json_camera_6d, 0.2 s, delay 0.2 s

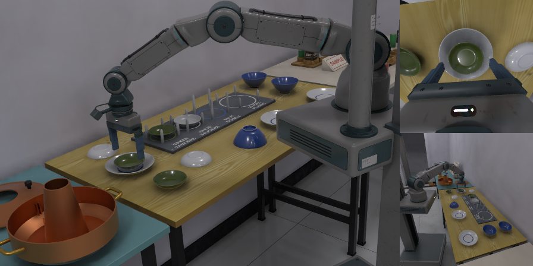R -220 53 1527, 8 92 39, -74 -21 64, 110. Base. Camera 679, -8 -92 -38
{"arm": {"position": [-0.220, 0.053, 1.527], "rotation": [-0.672, 0.333, -0.662, -0.737, -0.209, 0.643], "gripper": 0.110}, "base": [0.000, 0.000, 0.000]}

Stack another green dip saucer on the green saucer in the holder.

{"arm": {"position": [-0.222, 0.057, 1.525], "rotation": [-0.672, 0.330, -0.664, -0.737, -0.209, 0.642], "gripper": 0.110}, "base": [0.000, 0.000, -0.001]}
